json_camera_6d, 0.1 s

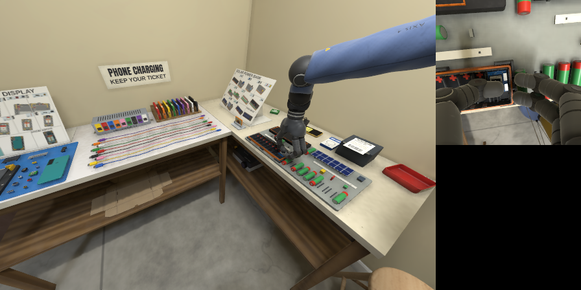R 314 41 678, 4 86 52, 35 47 -81, 13, tips 0 -18 157, 15 18 161, -15 17 160. Camera 475, 0 -80 -60
{"arm": {"position": [0.314, 0.041, 0.678], "rotation": [0.934, -0.218, 0.283, 0.355, 0.471, -0.808], "gripper": 0.013, "thumb": [0.000, -0.018, 0.157], "index": [0.015, 0.018, 0.161], "middle": [-0.015, 0.017, 0.160]}}

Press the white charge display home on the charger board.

{"arm": {"position": [0.314, 0.047, 0.681], "rotation": [0.934, -0.217, 0.283, 0.354, 0.467, -0.810], "gripper": 0.014, "thumb": [0.000, -0.019, 0.159], "index": [0.015, 0.018, 0.161], "middle": [-0.015, 0.017, 0.160]}}
